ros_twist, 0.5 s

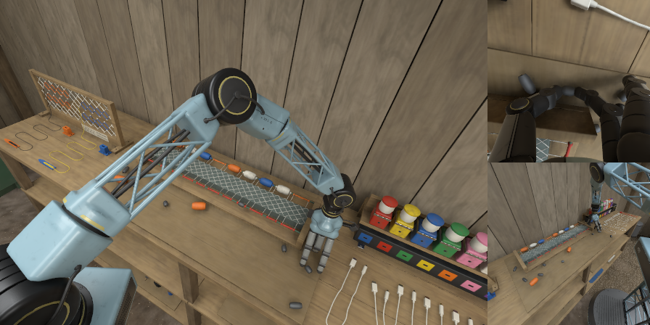R 450 -656 36, 0 0 -100, -93 37 0, 19, tips 0 -23 175, 30 103 172, 0 19 178, -30 104 172. Base. Camera -111 -324 878, 76 -4 -65, 1 -100 7

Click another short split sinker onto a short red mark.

twist: {linear: {x: -0.032, y: 0.038, z: 0.115}, angular: {x: 0.01, y: 0.01, z: -0.19}}
gripper: {position: 0.004}
thumb: {thumb_x: 0.000, thumb_y: 0.000, thumb_z: 0.000}
index: {index_x: 0.000, index_y: -0.012, index_z: 0.005}
middle: {middle_x: 0.000, middle_y: 0.000, middle_z: 0.000}
ring: {ring_x: 0.000, ring_y: -0.003, ring_z: 0.002}
cmd_vel: {linear: {x: 0.000, y: 0.000}, angular: {z: 0.000}}
